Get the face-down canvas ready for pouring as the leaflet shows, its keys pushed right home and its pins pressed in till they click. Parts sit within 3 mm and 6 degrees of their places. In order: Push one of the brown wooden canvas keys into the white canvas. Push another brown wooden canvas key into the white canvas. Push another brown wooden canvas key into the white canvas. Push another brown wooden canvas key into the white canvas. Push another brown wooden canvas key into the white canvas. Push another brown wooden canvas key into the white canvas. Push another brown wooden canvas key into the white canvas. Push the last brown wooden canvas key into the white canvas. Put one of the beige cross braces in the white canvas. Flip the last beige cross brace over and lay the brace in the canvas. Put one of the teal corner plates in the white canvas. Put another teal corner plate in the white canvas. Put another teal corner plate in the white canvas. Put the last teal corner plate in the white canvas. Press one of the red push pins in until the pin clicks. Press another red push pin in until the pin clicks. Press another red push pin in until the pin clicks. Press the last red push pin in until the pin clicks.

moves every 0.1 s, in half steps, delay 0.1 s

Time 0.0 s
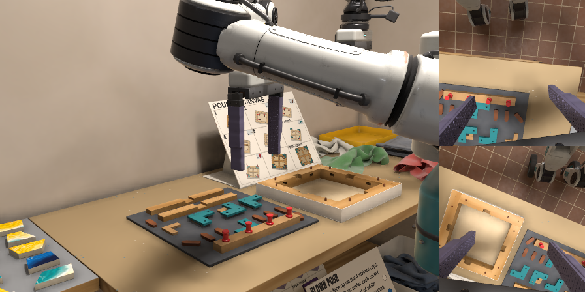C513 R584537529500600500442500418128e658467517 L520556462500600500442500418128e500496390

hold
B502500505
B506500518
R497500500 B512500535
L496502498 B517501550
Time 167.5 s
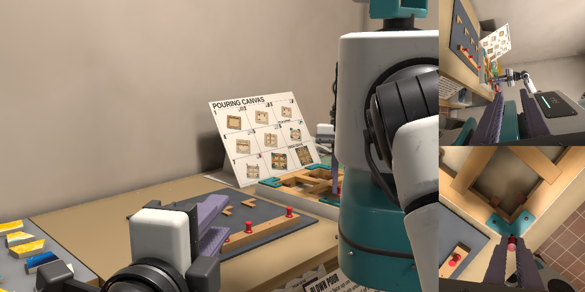C513 R578596524496599488595500468014e650504517 L502550380532500595499400500030e550578306

R498512501
R498512501500498500500
R500514500
R500514500
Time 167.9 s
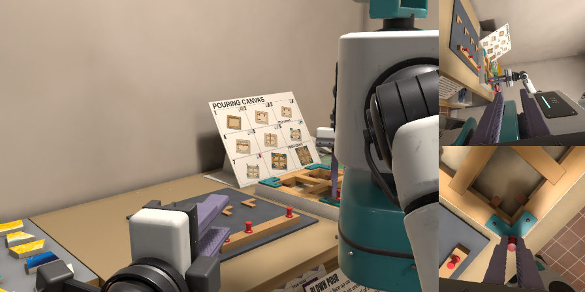C513 R578598524495599488595501468014e649504518 L502550380532500595499400500030e550577306

R500518500
R500520500
R500520500
R500522500
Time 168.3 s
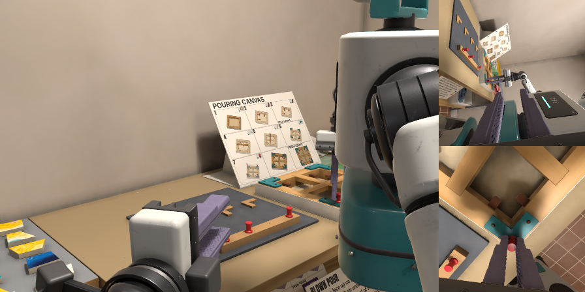C513 R578600524495599488595501468014e649504519 L502550380532500595499400500030e550577306

R500518500
R501520502
R501516502
R500508500
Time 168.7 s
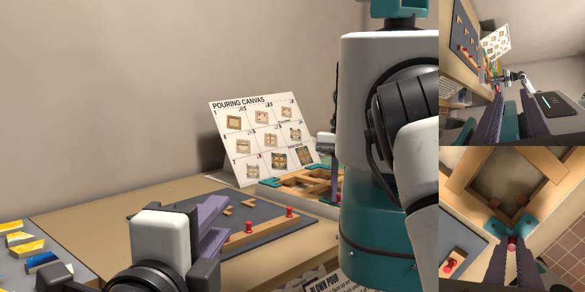C513 R578601524495599488595501468014e649504519 L502550379532499595499400500030e550578306

R500504500
R500500500
hold
hold
R500498500500500500514
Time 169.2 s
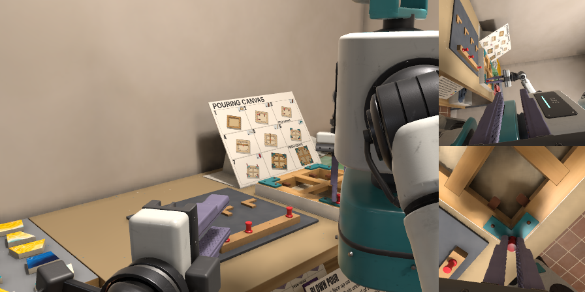C513 R578601524495599488595501468014e649504519 L502550380532500595499400500030e550578306

hold
hold
hold
hold
hold
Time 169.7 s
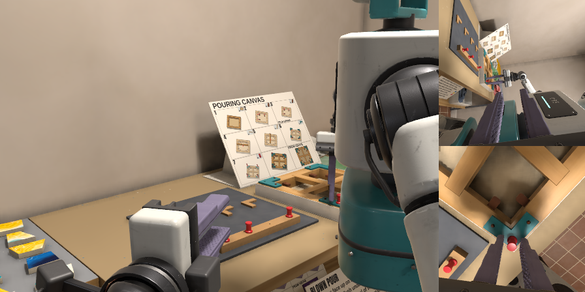C513 R578600524495599488595501468028e649504519 L502550380532500595499400500030e550577306

hold
R500492500
R500478500e506504491
R496458501e509504489
R484446499502502499500e503504498
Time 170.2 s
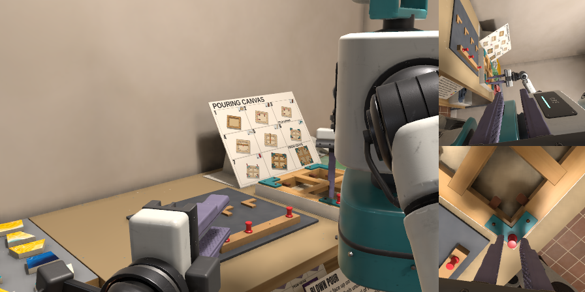C513 R577595524495599488595501468028e650504517 L502550380532500595499400500030e550578306

R460454496503502498500
R435472495505500497500
R415488487508500497500
R405498479509502496500
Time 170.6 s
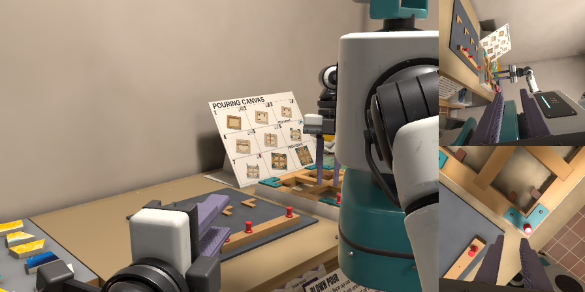C513 R565588523497600493595500468028e640507529 L502550380532500595499400500030e550578306

R405502469509502496500
R414508465509502499500
R436524472507502500500
R459538480504502499500
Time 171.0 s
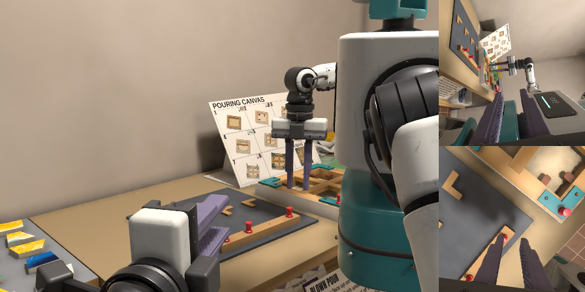C513 R547591516500600499594500466028e617516543 L502550380532500595499400500030e550578306

R479540491
R493532497
R500516500
hold
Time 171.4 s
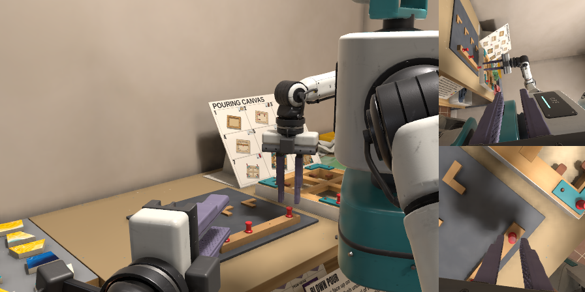C513 R544597515500600500594500466028e612518545 L502550380532500595499400500030e550578306

hold
hold
R500508500
R500520500
R500530500
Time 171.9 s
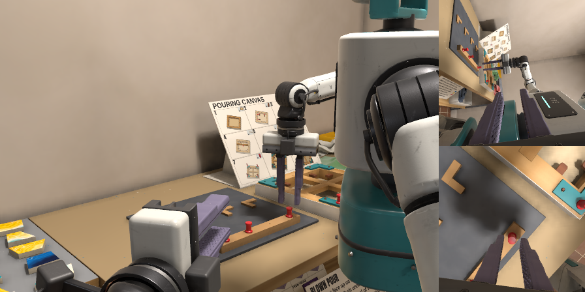C513 R544599515500600500594500466028e612518545 L502550380532500595499400500030e550578306

R500534500
R500526500
R500516500
hold
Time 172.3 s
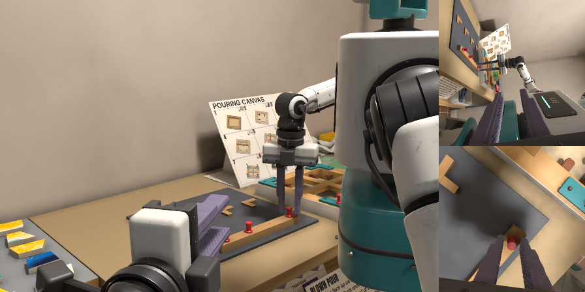C513 R544605515500600500594500466028e611519546 L502550380532500595499400500030e550578306

hold
hold
R500500500500500500471
hold
hold
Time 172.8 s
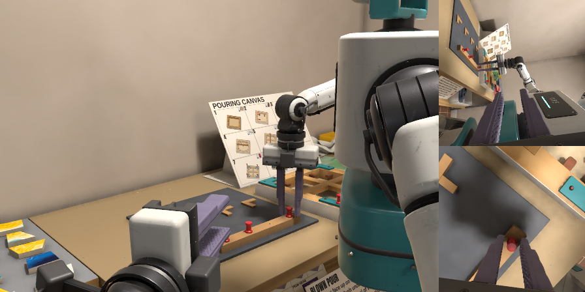C513 R544605515500600500594500466026e611519546 L502550380532500595499400500030e550578306

hold
hold
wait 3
R500492500
R500480500
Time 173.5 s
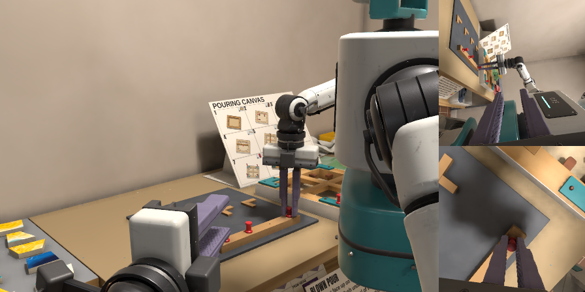C513 R544605515500600500594500466014e611519545 L502550380532500595499400500030e550578306

R500464500
R500450500
R503442500
R508444504
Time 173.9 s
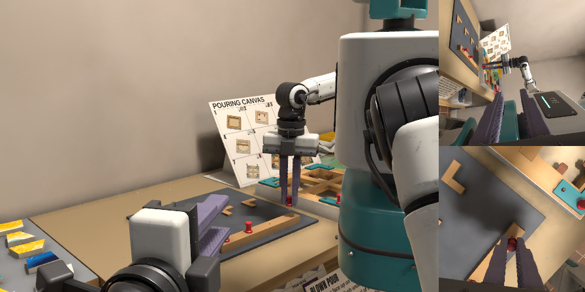C513 R544594515499600500594501466014e613517545 L502550380532500595499400500030e550578306

R524456517
R544470530e560478475
R563484541e580474458
R577496551
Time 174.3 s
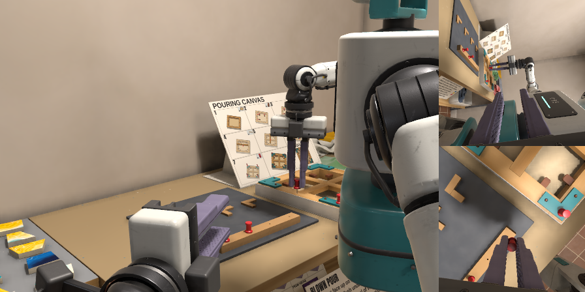C513 R553587521499600500594501466014e626512539 L502550380532500595499400500030e550578306

R586500552
R587500554500500497500
R586500552e575476430
R586500552502498499500e562482429
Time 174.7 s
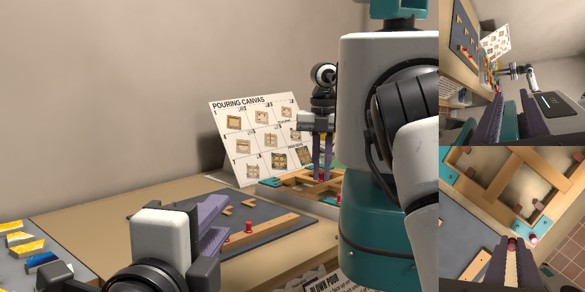C513 R572587533500600499594500466014e645505524 L502550380532500595499400500030e550578306

R587500554e554484430
R587500554e542490438
R584500553
R585500555
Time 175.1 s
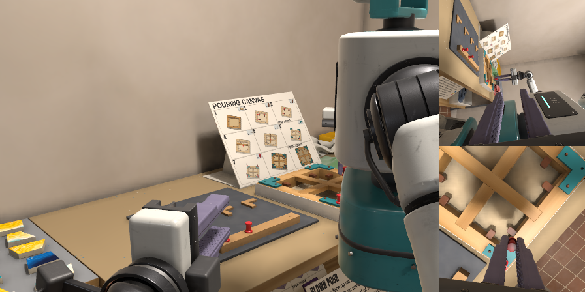C513 R590587544500600500594500466014e655503510 L502550380532500595499400500030e550577306

R585500555
R584500553e515502470
R584500553502498499500e513510476
R585500555
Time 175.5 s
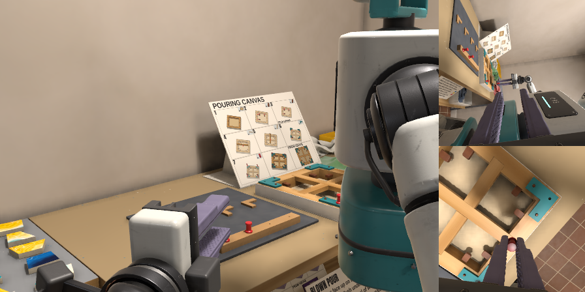C513 R609587556500600500594500467014e659503503 L502550380532500595499400500030e550577306

R584502553
R578506548
R559520539
R540534526e498518511
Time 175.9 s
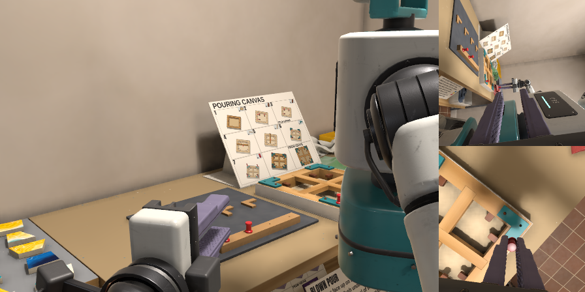C513 R625589567500600500594500467014e660504502 L502550380532500595499400500030e550577306

R519536513e500520507
R506528505
R500514500
hold
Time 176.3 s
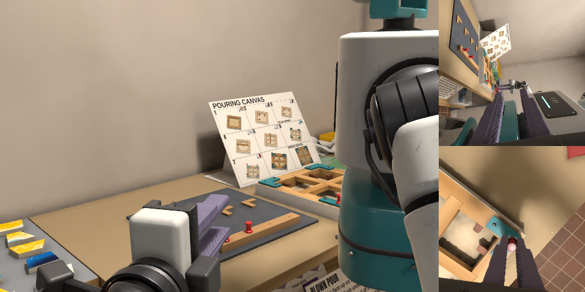C513 R628595569500600500595500467014e659507503 L502550380532500595499400500030e550578306

hold
hold
R500504500498498501500
R502510499
R500512500
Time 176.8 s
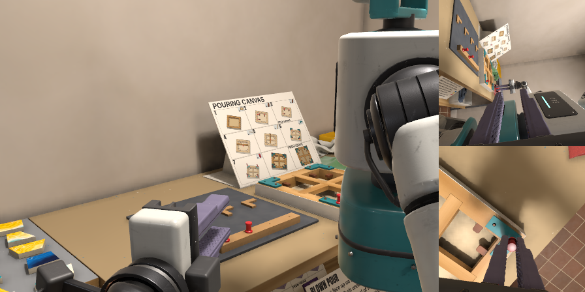C513 R628596568500600500595500468014e659508504 L502550380532500595499400500030e550578306

R500512500
R500514500
R500516500
R500518500
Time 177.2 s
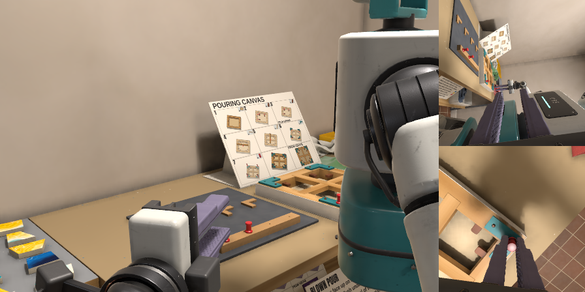C513 R628599568500600500595500468014e659508504 L502550380532500595499400500030e550577306

R500520500497500500500
R500520500
R500522500
R502522499
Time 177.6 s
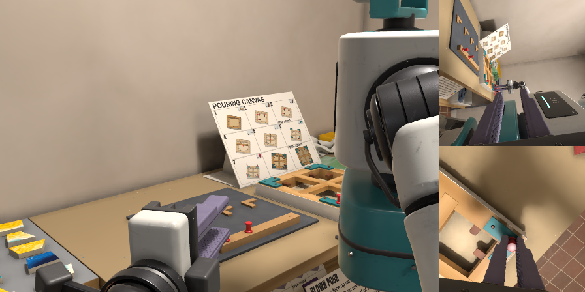C513 R628601568500600499595500468014e659509505 L502550380532499595499400500030e550577306

R500520500
R500514500
R500510500
R500504500
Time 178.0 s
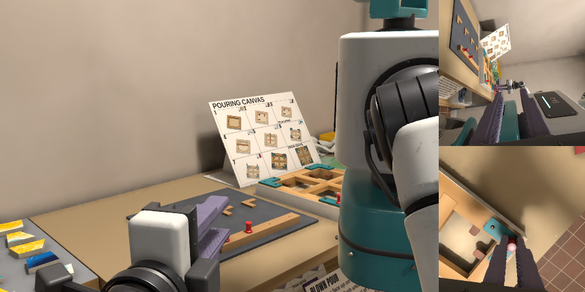C513 R628601568500600499595500468014e659509505 L502550380532499595499400500030e550578306

R500500500500500500500
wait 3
R500500500500500500515
R500500500500500500513
hold
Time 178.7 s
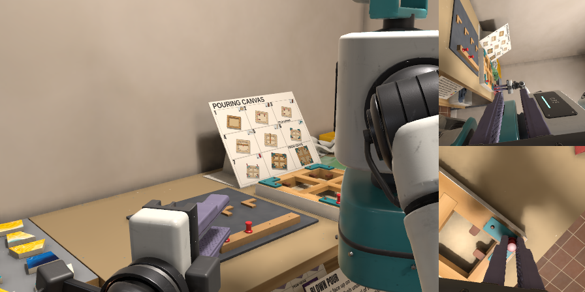C513 R628601568500600499595500468014e659509505 L502550380532500595499400500030e550578306

hold
hold
hold
R500494500
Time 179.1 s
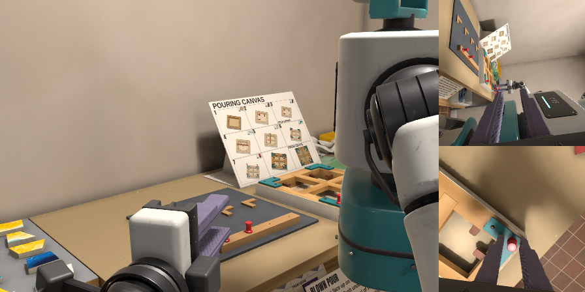C513 R628601568500600499595500468027e659509505 L502550380532500595499400500030e550578306

R500486500
R499472498e503496493
R495452496e505492487
R482448488500498500500
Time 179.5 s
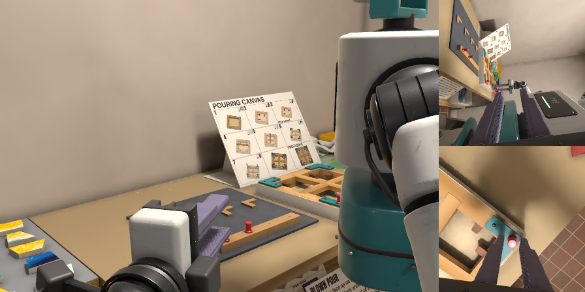C513 R627594568500600500595500468027e659507503 L502550380532500595499400500030e550578306

R462460473500494500500
R442476460500492500500
R425490450498490501500
R416498444498490501500e496496508
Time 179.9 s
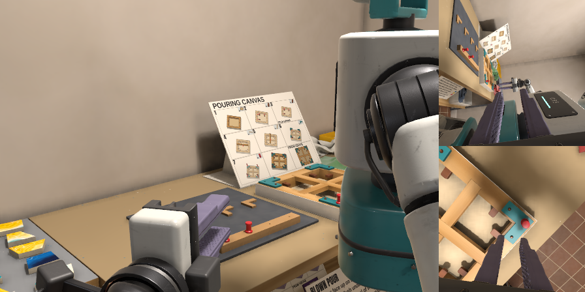C513 R616588560500600500596500474027e659503502 L502550380532500595499400500030e550577306

R412500442498490501500e493500515
R415502442500488500500e489500522
R415502442500488500500e485500530
R414500443498490501500e479500539
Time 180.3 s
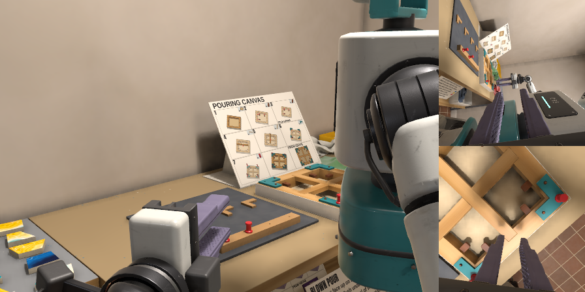C513 R597588547501600500598500482027e657503506 L502550380532500595499400500030e550577306

R415500442498490501500e475508547
R415500442498488501500
R412500445498488501500
R413502449498490501500
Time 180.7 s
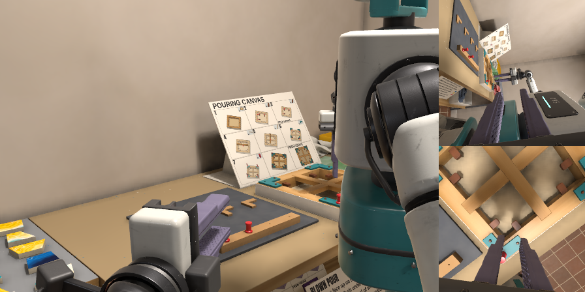C513 R578588535501600500600499490027e649504519 L502550380532500595499400500030e550577306

R411500453498490501500
R411500453498488501500
R411500453500488500500
R413500449501490502500
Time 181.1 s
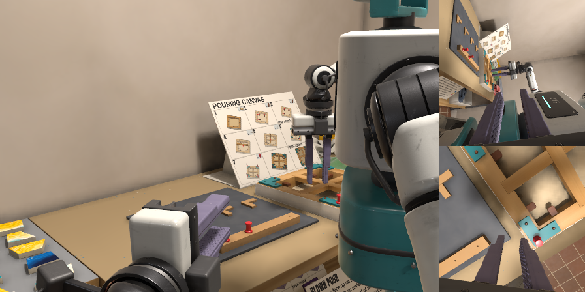C513 R559588524501600500600499498027e632510536 L502550380532500595499400500030e550577306

R417500441498490501500
R422500435498490501500
R424500434500490500500
R422500435500488500500
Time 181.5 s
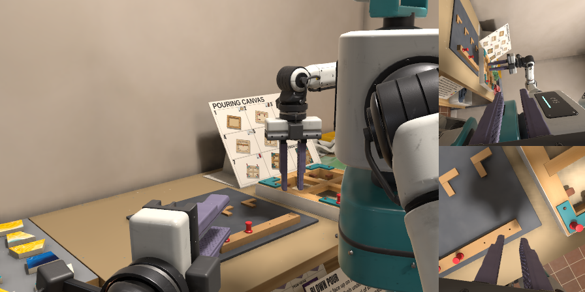C513 R542588510501600500600499506027e607519546 L502550380532500595499400500030e550577306

R419500437498488501500
R420502442500490503500e379528502
R422506445501490502500e385524493
R434516456500490500500
